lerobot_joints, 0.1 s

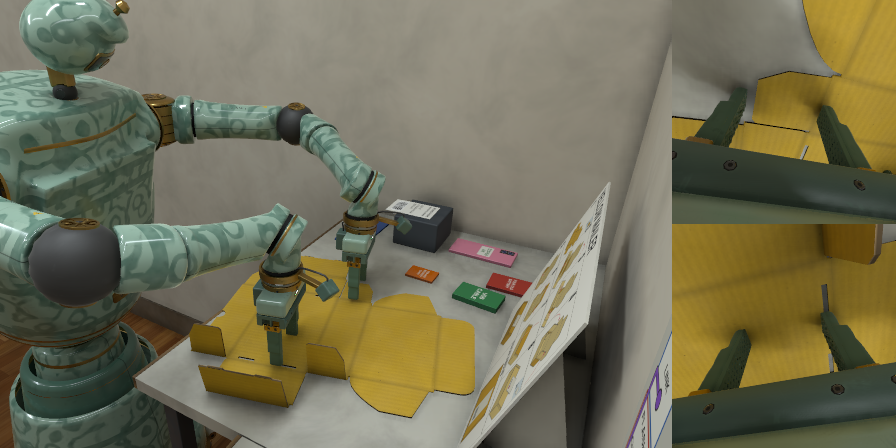R joints 105 18 -104 89 118 -91 94, 537 -56 795, 0 0 -100, 6 -100 0, 70. L joints 103 28 -101 77 121 -90 78, 609 156 798, 0 -7 -100, 6 -100 7, 70. Torso joints 199. Base. Camera 814 -658 1335, -27 86 -43, 95 30 1
{"right_j1.pos": 105.4, "right_j2.pos": 17.8, "right_j3.pos": -104.0, "right_j4.pos": 88.6, "right_j5.pos": 118.0, "right_j6.pos": -91.0, "right_j7.pos": 93.9, "right_grip.pos": 63, "left_j1.pos": 103.2, "left_j2.pos": 28.0, "left_j3.pos": -100.5, "left_j4.pos": 76.6, "left_j5.pos": 120.6, "left_j6.pos": -90.4, "left_j7.pos": 78.3, "left_grip.pos": 64, "t1.pos": 199.4, "forward.pos": 0.0, "left.pos": 0.0, "turn_left.pos": 0.0}

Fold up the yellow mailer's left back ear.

{"right_j1.pos": 104.8, "right_j2.pos": 17.7, "right_j3.pos": -104.2, "right_j4.pos": 88.3, "right_j5.pos": 117.4, "right_j6.pos": -90.6, "right_j7.pos": 93.7, "right_grip.pos": 64, "left_j1.pos": 102.6, "left_j2.pos": 27.9, "left_j3.pos": -100.5, "left_j4.pos": 76.2, "left_j5.pos": 120.1, "left_j6.pos": -89.9, "left_j7.pos": 78.0, "left_grip.pos": 64, "t1.pos": 198.9, "forward.pos": 0.1, "left.pos": 0.1, "turn_left.pos": 0.0}
